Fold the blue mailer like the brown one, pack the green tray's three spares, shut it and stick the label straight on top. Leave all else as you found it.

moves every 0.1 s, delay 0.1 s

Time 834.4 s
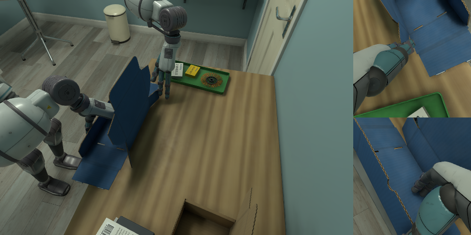C551 R429675374483598490595519526106t521495653i530620655m506622654e343623281 L485665451507591540514459590032t572372592i537323619m506318635e410588529

Rm500501501 L455503506500495501500e478497532
L451504499500493501500i501500500e479499528
L453503491500491501500m500501500
Ri500496501m500500501 L460504481500490501500m500501500
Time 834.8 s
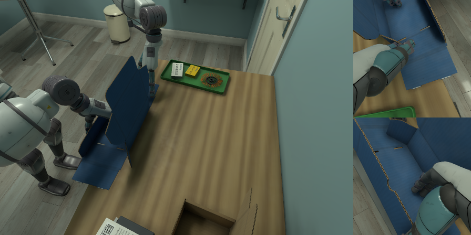C551 R429675374483598490595519526106t522495653i530620655m506623654e343623281 L465666451502591541504459591033t572372592i537323620m506314631e402588541

L469505471500490501500m500501500
L476506465500489501500m500493492
Rt499501500i500497500 L483507464500489501500i502499499
Rm500499500 L491505468499490500500e510507485
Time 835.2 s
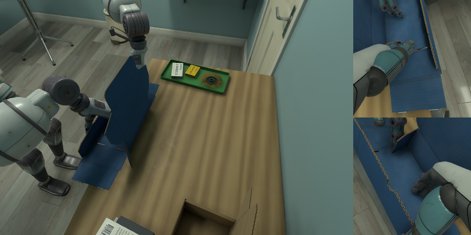C551 R429675374483598490595519526106t522495653i530620655m506623655e343623281 L453668438495591541489459590033t572372592i538323619m506316632e403591538

L499504474499491500500i500500499m500494493e510504485
L503503483499494500500i499500500m500495493
Ri501497501m500498501 L503501492i499500500m499496493
Ri501498501 Lm498496493
